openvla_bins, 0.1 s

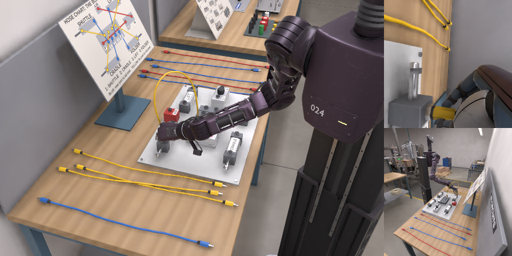R -102 33 1377, -23 8 97, -97 5 -23, 5, tips 12 28 104, 13 55 106, 6 36 59, -8 34 52, -18 33 46. Base. Camera 1839, -1 -77 -64

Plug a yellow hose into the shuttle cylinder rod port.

128 128 126 128 128 128 44 128 128 128 128 129 128 128 127 128 128 128 128 128 127 129 128 128 128
